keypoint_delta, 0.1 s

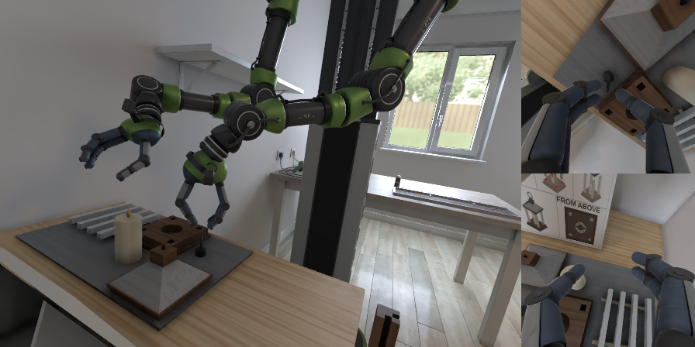R -308 124 513, -32 64 -70, -95 -23 22, 66, tips 0 -42 145, 12 41 147, -12 41 147. L -104 224 521, 0 100 0, -98 0 -19, 20, tips 0 19 145, 12 -18 146, -12 -18 146. Base. Camera 314, 2 20 98, 99 -11 0

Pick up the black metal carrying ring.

R500500500504502498496499500t500500500i500501500m500501500 L500532500495501499504501500t500500500i500500500m500500500 B500500500
